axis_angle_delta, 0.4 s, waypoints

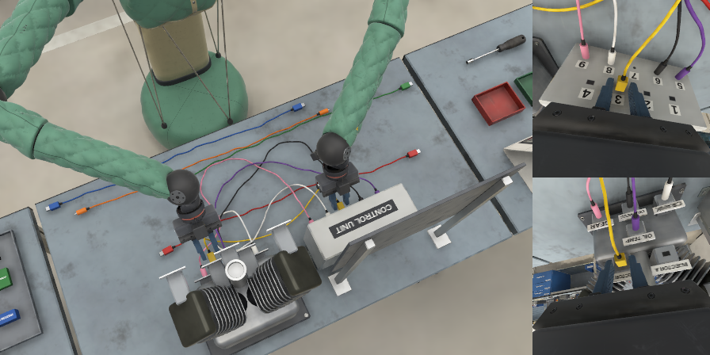R 980 -210 1081, 65 1 -76, -1 100 0, 27. L 981 183 1004, 46 0 -89, 0 100 0, 27. Base. Camera 1294 -197 2401, -31 15 -94, 41 91 1

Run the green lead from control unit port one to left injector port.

right position: -3.7 0.0 1.8; rotation: -0.01 0.09 -1.00 5.5; gripper: 3.0
left position: -3.7 3.2 2.8; rotation: 0.05 -0.13 0.99 7.4; gripper: 3.0
base: 0.0 0.0 0.0
